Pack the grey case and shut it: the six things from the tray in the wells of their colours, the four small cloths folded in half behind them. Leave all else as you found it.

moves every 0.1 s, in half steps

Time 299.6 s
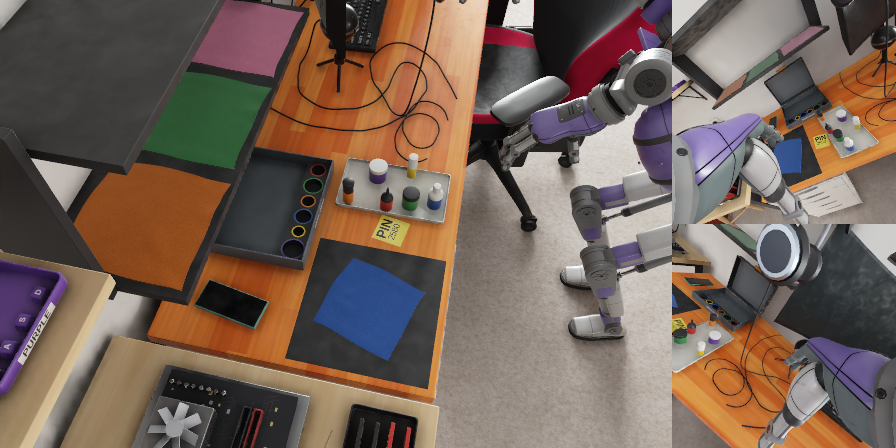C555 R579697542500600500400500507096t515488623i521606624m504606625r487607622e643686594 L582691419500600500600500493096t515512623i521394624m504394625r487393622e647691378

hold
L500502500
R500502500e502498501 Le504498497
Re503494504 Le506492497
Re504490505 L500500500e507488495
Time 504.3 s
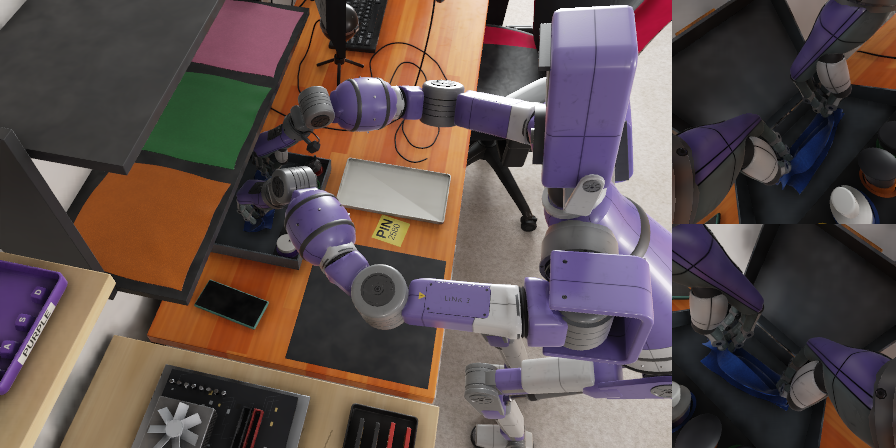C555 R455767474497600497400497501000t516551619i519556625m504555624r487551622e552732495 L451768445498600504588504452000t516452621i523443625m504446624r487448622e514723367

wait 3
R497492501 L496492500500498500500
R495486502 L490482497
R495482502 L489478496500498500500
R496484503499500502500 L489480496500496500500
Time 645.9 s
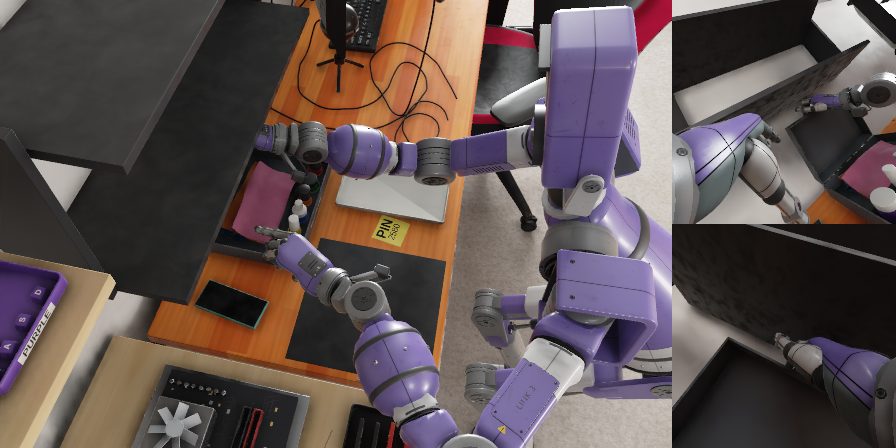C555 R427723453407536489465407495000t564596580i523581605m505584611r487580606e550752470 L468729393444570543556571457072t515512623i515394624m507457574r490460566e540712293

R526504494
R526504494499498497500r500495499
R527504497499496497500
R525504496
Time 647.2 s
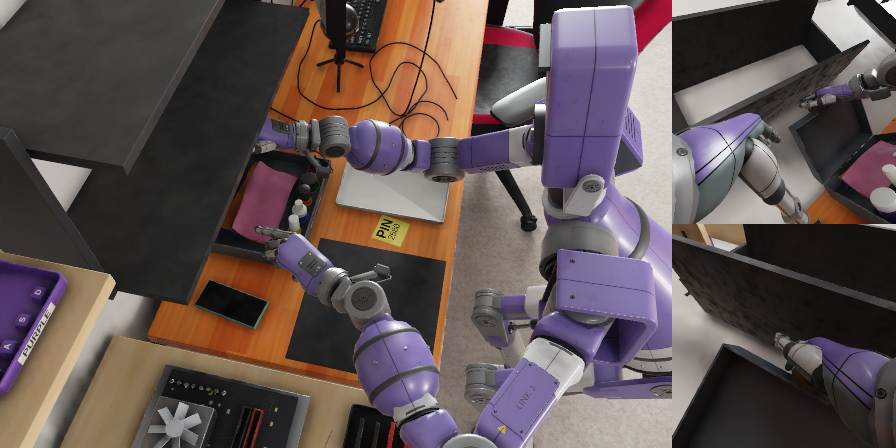C555 R439723451412545486455411493000t564596580i523581605m505584611r487577605e556757476 L468729393443570543555571457072t515512623i515394624m507457574r490460566e540711293

R523504495502496483500e507490529
R523502495502496483500r500499500e505484532
R523502495502498483500e505482532
R523504495502498483500r501500500e504482530
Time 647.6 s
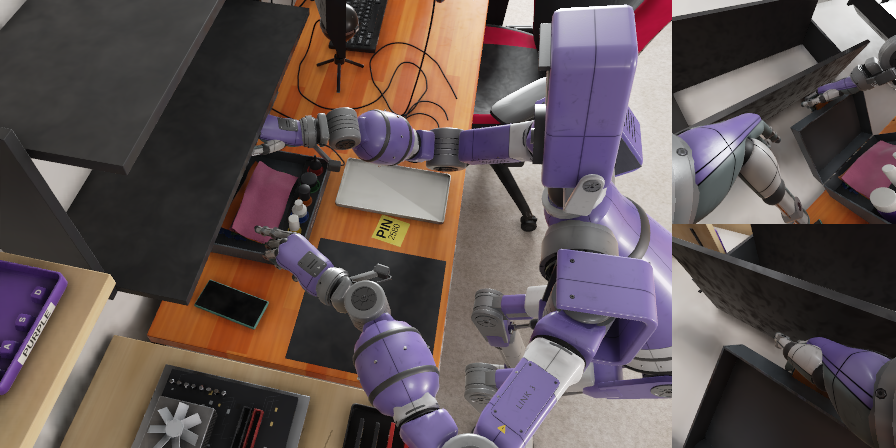C555 R444725450419556485444417490000t564596580i523581605m505584611r487577605e558755482 L468729393444570543556571457072t515512623i515394624m507457574r490460566e540711294

R525506496503498486500e506486531
R525510496502500488500r500501500e508492523
R525512496502500488500
R525514496502500488500e509492521
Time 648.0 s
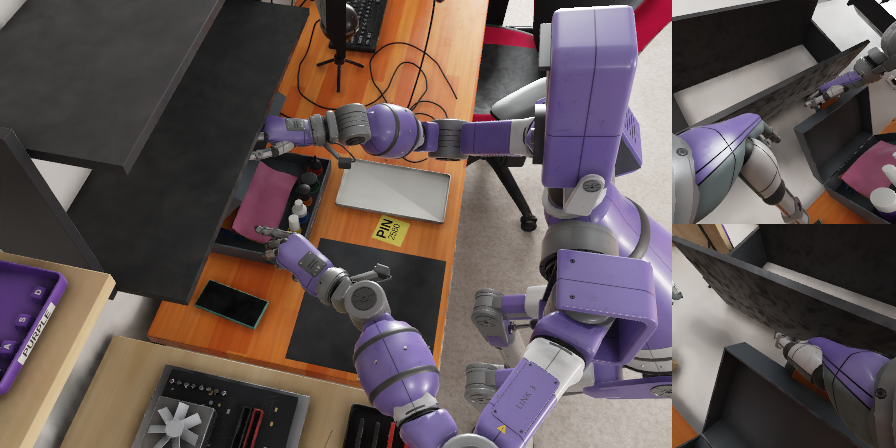C555 R450727449425564486437424489000t564596580i523581605m505584611r487578605e559753487 L468729393443570543555571457072t515512623i515394624m507457574r490460566e540711294

R525514496502500488500r500500501e508486527
R523516496502500488500
R523516496502500488500
R524516497503500486500
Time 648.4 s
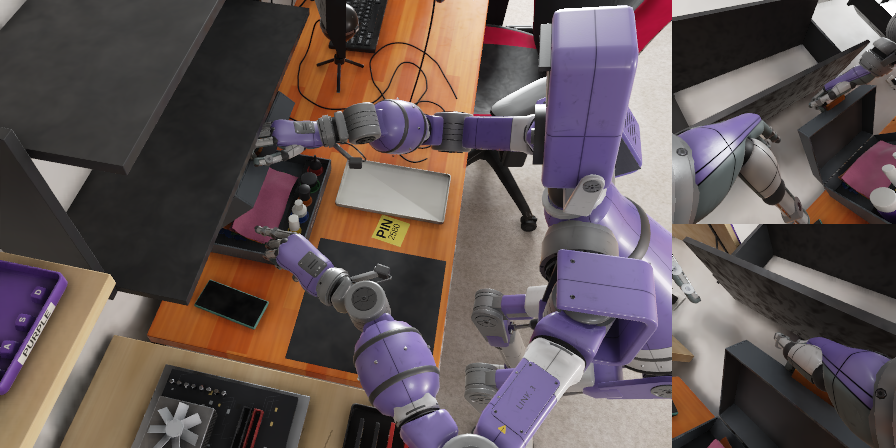C555 R456729447431571487430429488000t564596580i523581604m505585611r487579606e561751491 L468729393443570543556571457072t515512623i515394624m507457574r490460566e540711293

R522516498503500486500m499499499
R520516497502500488500i499499501
R512512500500500491500
Ri499499501
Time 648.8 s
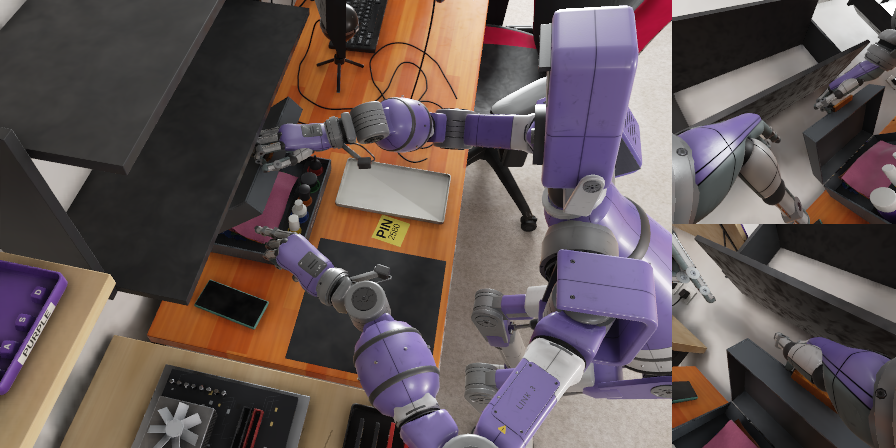C555 R461732447436576488425435486000t564596580i523580604m504584611r487578606e562750493 L468729393443570543556571457072t515512623i515394624m507457574r490460566e540711293

Ri500499502
hold
R499506502
R504512500500500496500
R512518500500500491500
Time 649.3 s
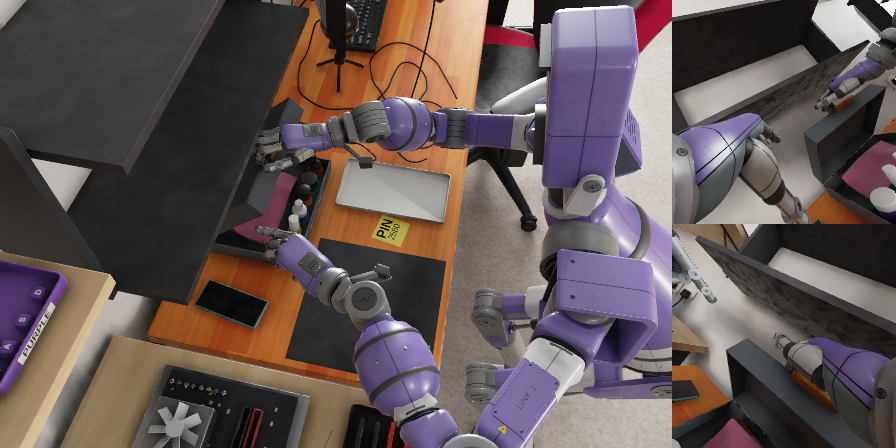C555 R462732447437577488424436486000t564596580i523580605m504584611r487578606e562750493 L468729393443570543556571457072t515512623i515394624m507457574r490460566e540711293

R514524499501500489500
R516526500501500489500i499500501
R513526500502502488500i499501501m501500501
R513528500502502488500
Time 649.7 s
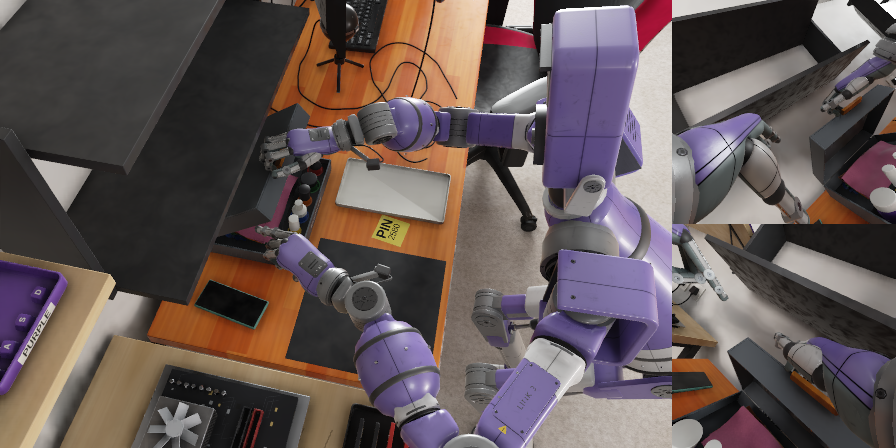C555 R466735446442581489421441485000t564596580i523579604m504585611r487578606e564750495 L468729393443570543555571457072t515512623i515394624m507457574r490460566e540711293

R512528502502500488500
R512528502502500488500i499502502
R510530503502502488500m500498500
R510532503501504489500
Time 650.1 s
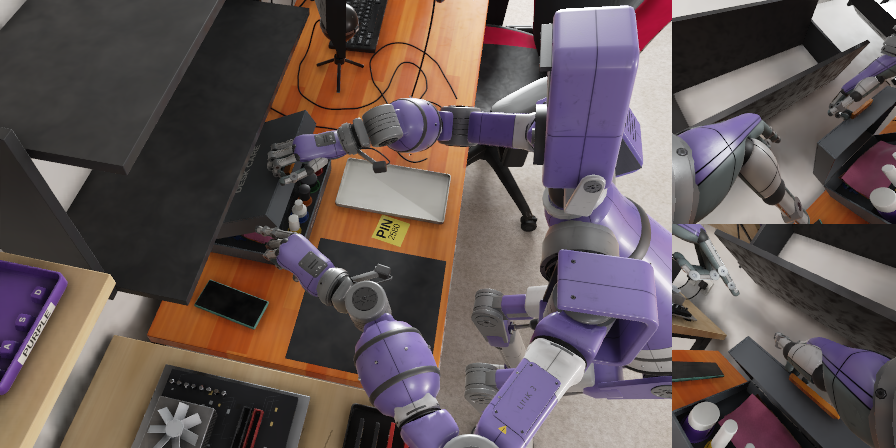C555 R470739445447584489418446484000t564596580i523579604m505585612r487578606e565751496 L468729393443570543555571457072t515512623i515394624m507457574r490460566e540711293

R507532504501504489500i499503503
R507530504501502489500i499504503
R507532504501502489500i499505504m500501500
R507532504501504489500i500506504
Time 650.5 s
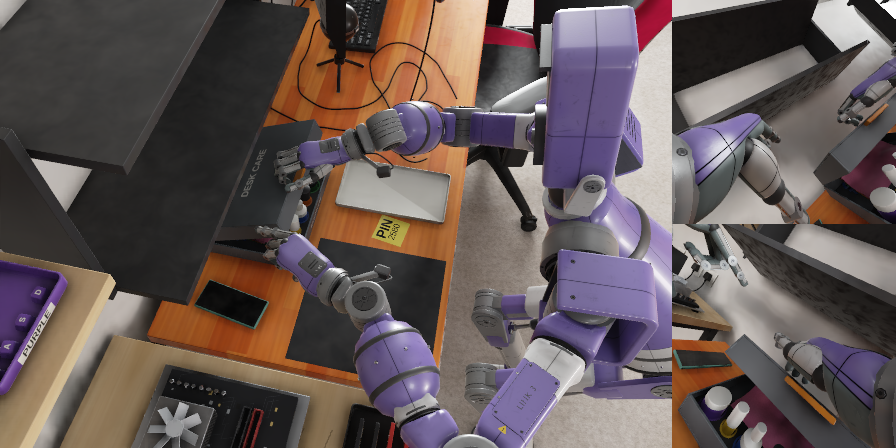C555 R474745445452588491414452485000t564596580i522582606m505584612r487578606e567752496 L468729393444570543556571457072t515512623i515394624m507457574r490460566e540712293

R513520498502502492500i500501500
R515518497501500494500i501499499
R513520498501500494500i501498498
R512524500i501498498m500499499e509512496
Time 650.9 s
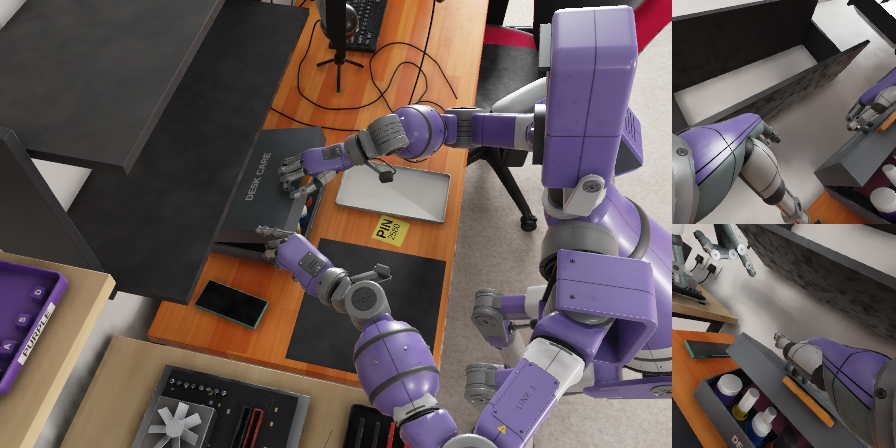C555 R477750445457590492411456485000t564596580i523582606m505585612r487578606e568753497 L468729393443570543556571457072t515512623i515394624m507457574r490460566e540711293

R512524500500500496500
R512524500m499499499
R510522499499500497500
R510524499502500496500
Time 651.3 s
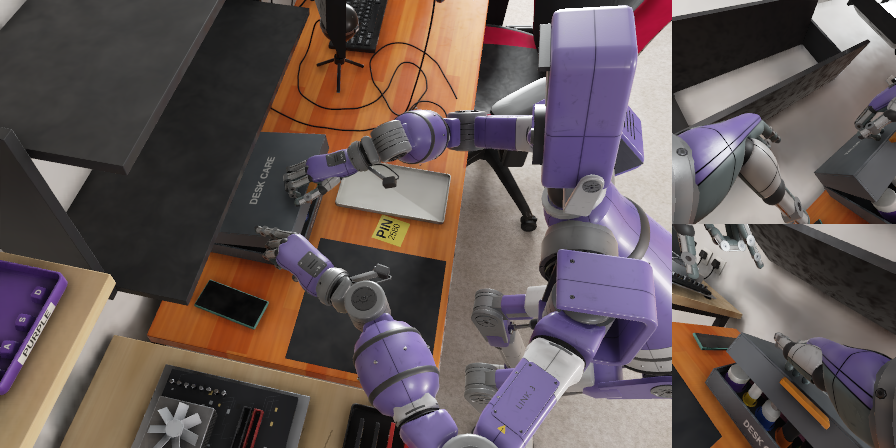C555 R479755445459591492410458485000t564596580i523581605m504584610r487578606e571756497 L468729393443570543556571457072t515512623i515394624m507457574r490460566e540711293

R510524499m500500501
R510524499501500498500
R507522499499500497500
R505520498499500497500
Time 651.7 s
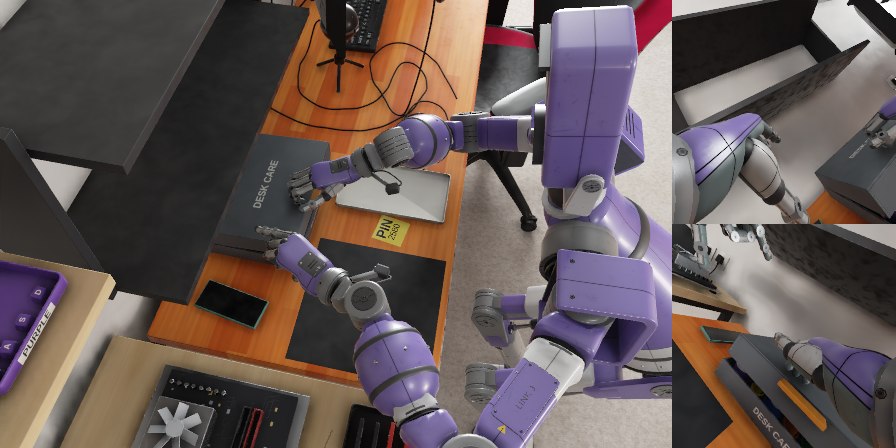C555 R481760444461592493409460485000t564596580i523581605m504584611r487578606e574757497 L468729393443570543556571457072t515512623i515394624m507457574r490460566e540711293

R503514499
hold
Rm501499500
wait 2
R501506498
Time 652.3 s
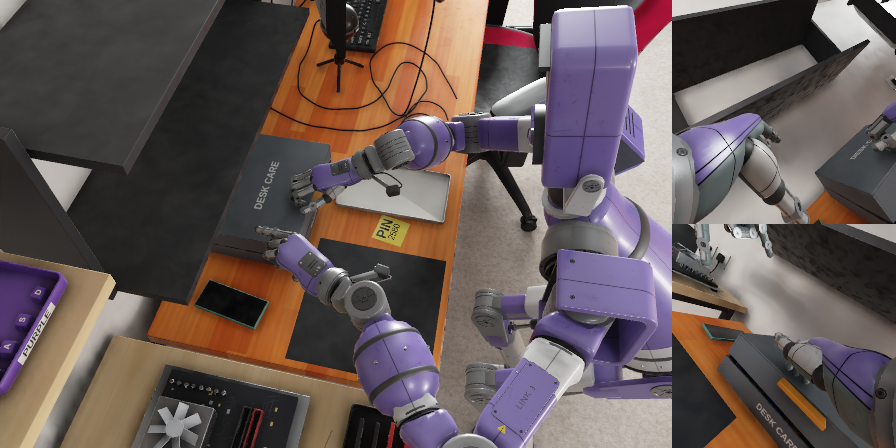C555 R482761444461592493409460485000t564596580i523581605m505585610r487578606e574758497 L468729393443570543556571457072t515512623i515394624m507457574r490460566e540711293

R501510498m500499501
R501512498
R500514500m500498502
R500514500
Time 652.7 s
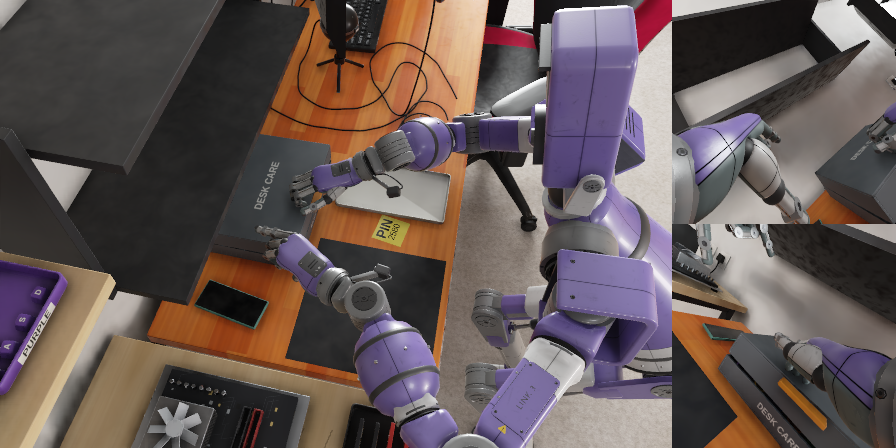C555 R482762444460591493410460485000t564596580i523581605m505585610r487578606e575758497 L468729393443570543555571457072t515512623i515394624m507457574r490460566e540711293

R500516500
R500518500
R500518500m500498502
Rm500498502
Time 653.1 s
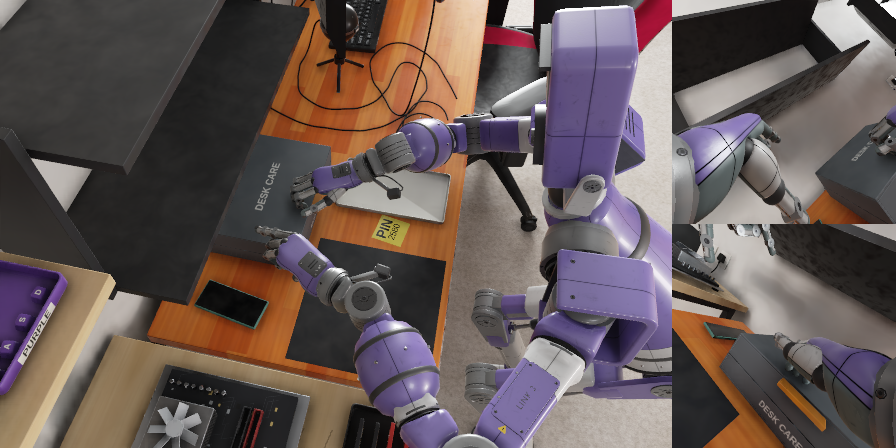C555 R482763444460591493410459485000t564596580i523581605m505585610r487578606e576759497 L468729393443570543556571457072t515512623i515394624m507457574r490460566e540711293

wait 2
R500514500
R500518500m500498503
R498520499
R498522499
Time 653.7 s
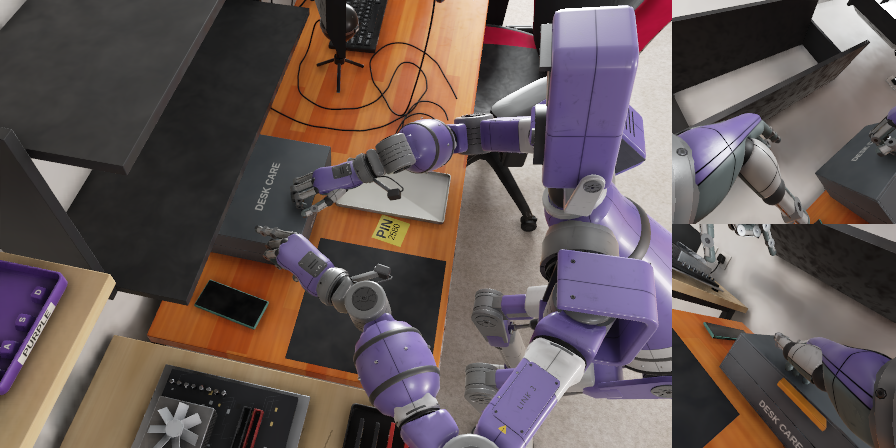C555 R482763444459591493410458485000t564596580i523581605m505585610r487578606e576759497 L468729393443570543555571457072t515512623i515394624m507457574r490460566e540711293

hold
hold
R502502501m500497504
R503482499
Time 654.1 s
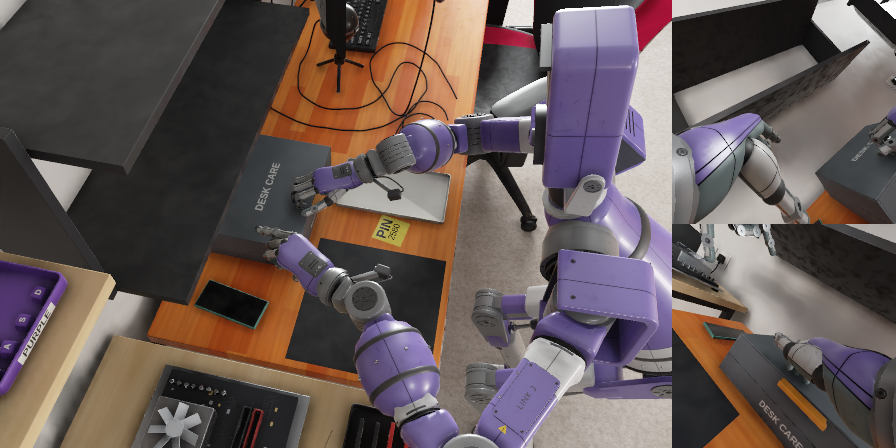C555 R482763444459591493410459485000t564596580i523581605m505585611r487578606e576759497 L468729393443570543555571457072t515512623i515394624m507457574r490460566e540712293

R503464499e480486498
R507452499m500500499e480484498
R522448501m500502498
R538448505m500502497
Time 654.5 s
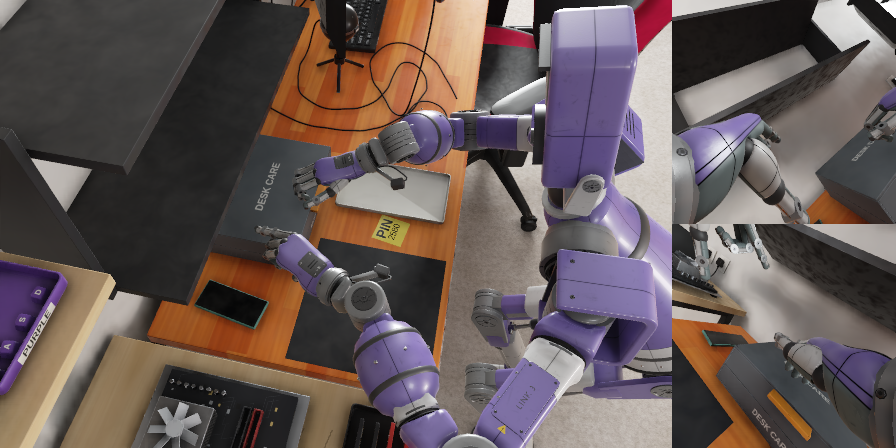C555 R485754444461592493409461485000t564596580i523581605m505583613r487578606e573755498 L468729393443570543556571457072t515512623i515394624m507457574r490460566e540711293

R544448508
R545448509
R545448509
R546450507
